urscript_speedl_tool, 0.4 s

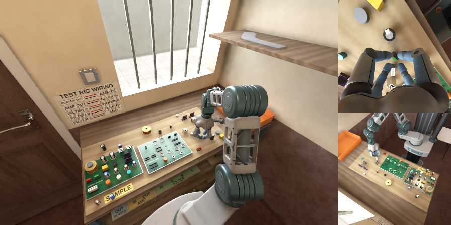R 205 667 563, 0 100 0, -87 0 -49, 29, tips 0 -24 157, 24 0 158, 0 24 157, -24 0 158. Base. Camera 716, 0 65 76, 100 0 0

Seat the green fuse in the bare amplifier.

speedl(in_tool([-0.001, -0.001, 0.026, 0.00, 0.00, 0.00]), a=5)
rq_move(209)
set_thumb([0.000, 0.000, 0.000])
set_index([0.000, 0.000, 0.000])
set_middle([0.000, 0.000, 0.000])
set_ring([0.000, 0.000, 0.000])
set_base([0.000, 0.000, 0.000])
